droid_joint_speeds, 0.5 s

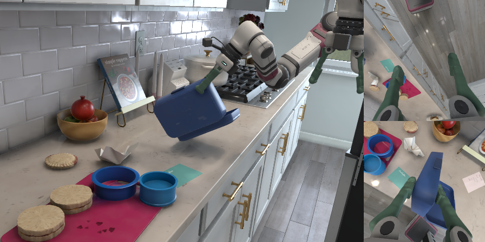R joints 43 25 85 -7 -108 -126, 556 -432 261, 31 -50 -81, -85 -52 0, 39. L joints 93 -1 28 -161 114 -152, 538 -42 348, 0 0 -100, 0 100 0, 100. Torso joints 928. Camera 1454 199 518, -75 -58 -33, -63 77 8

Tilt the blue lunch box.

[-0.14, 0.18, 0.40, 0.18, 0.11, 0.80, 0.70, 0.00, 0.00, 0.00, 0.00, 0.00, 0.00, 0.00, 0.000]
